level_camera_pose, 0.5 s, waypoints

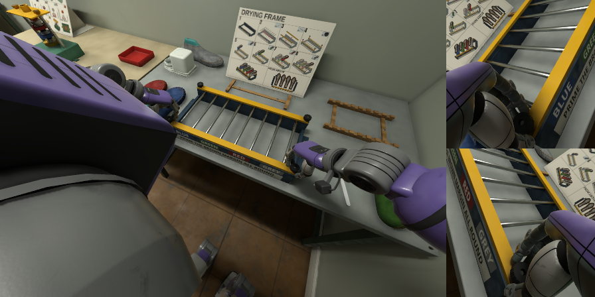R 219 451 217, 1 100 -1, -30 1 96, 28, tips 16 25 124, 24 67 126, 5 68 125, -10 43 56. L -206 451 422, -1 100 0, -86 -1 -51, 26, tips 13 -26 124, 23 -67 125, 6 -67 126, -10 -43 56. Base. Head 40 57. Camera 540, 0 84 54, 100 0 0
R555613304501600499470501596028t500500500i500500500m500500500r500500500 L448613356499600500414499449026t500500500i500500500m500500500r500500500 B500500500 E500500

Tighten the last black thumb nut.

R555612305500600500414500550027t500501500i500503500m500499500r500497505 L448613356500600500466500406025i500501500 E498500
